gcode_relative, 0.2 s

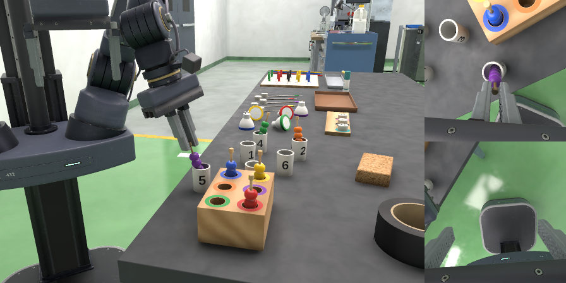R 439 78 237, 0 0 -100, 0 -100 0, 110. L 474 256 100, 15 27 -95, 26 -94 -22, 10. Camera 1066 16 324, -85 42 -33, 44 90 -1

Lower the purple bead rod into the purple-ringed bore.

T2 G91 G1 X0.0 Y0.0 Z0.0 A0.0 B0.0 C0.0 S0.0
